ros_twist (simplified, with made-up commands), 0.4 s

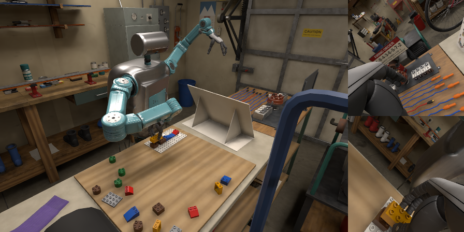R 263 -233 77, 0 0 -100, -97 22 0, 25, tips 15 27 124, 24 68 125, 5 67 125. L 347 478 407, 0 0 -100, -100 0 0, 96, tips 15 12 123, 21 -106 124, 4 -106 125. Base. Camera 760 -1003 657, -40 80 -45, 89 46 1

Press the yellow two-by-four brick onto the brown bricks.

right_twist: {linear: {x: -0.001, y: -0.002, z: -0.008}, angular: {x: 0.00, y: 0.02, z: -0.02}}
right_gripper: {position: 0.011}
right_thumb: {thumb_x: -0.005, thumb_y: 0.002, thumb_z: -0.001}
right_index: {index_x: 0.000, index_y: 0.000, index_z: 0.000}
right_middle: {middle_x: 0.000, middle_y: 0.000, middle_z: 0.000}
left_twist: {linear: {x: 0.000, y: 0.000, z: 0.000}, angular: {x: 0.00, y: 0.00, z: 0.00}}
left_gripper: {position: 0.096}
left_thumb: {thumb_x: 0.000, thumb_y: 0.000, thumb_z: 0.000}
left_index: {index_x: 0.000, index_y: 0.000, index_z: 0.000}
left_middle: {middle_x: 0.000, middle_y: 0.000, middle_z: 0.000}
cmd_vel: {linear: {x: 0.000, y: 0.000}, angular: {z: 0.000}}
